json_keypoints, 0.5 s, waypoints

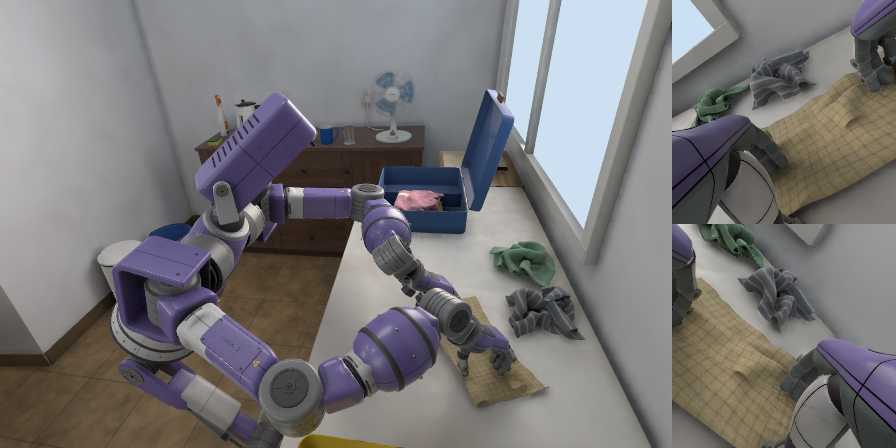R 673 -82 15, -1 0 -100, 87 50 -1, 55, tips 15 15 125, 21 86 125, 5 83 124, -12 80 122. L 585 53 15, 0 0 -100, -89 -45 0, 59, tips 15 -12 125, 21 -86 125, 4 -86 125, -13 -81 122. Base. Camera 555 -680 690, -23 84 -49, 97 22 -7
{"right": {"points": [674.3, -81.6, 135.2, 641.0, -100.5, 15.4, 705.9, -63.1, 14.9], "thumb": [14.7, 14.8, 124.5], "index": [20.7, 86.2, 124.9], "middle": [4.6, 83.3, 124.4], "ring": [-12.5, 79.8, 121.6]}, "left": {"points": [585.4, 53.2, 135.5, 550.1, 35.3, 15.5, 620.5, 71.2, 15.4], "thumb": [15.1, -11.7, 124.7], "index": [20.9, -85.8, 124.9], "middle": [4.2, -85.5, 124.6], "ring": [-12.5, -81.4, 121.6]}, "base": [0.0, 0.0, 0.000]}

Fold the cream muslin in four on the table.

{"right": {"points": [681.6, -77.1, 133.3, 659.0, -89.8, 13.6, 702.0, -64.9, 13.1], "thumb": [15.3, 26.0, 122.6], "index": [20.6, 76.2, 125.2], "middle": [4.0, 77.9, 124.6], "ring": [-12.5, 78.9, 121.6]}, "left": {"points": [592.8, 57.7, 133.8, 558.1, 40.1, 13.9, 626.9, 75.2, 13.7], "thumb": [15.2, -11.2, 124.7], "index": [20.9, -84.2, 125.6], "middle": [3.7, -84.7, 125.4], "ring": [-12.5, -82.0, 121.5]}, "base": [0.1, 0.0, 0.000]}
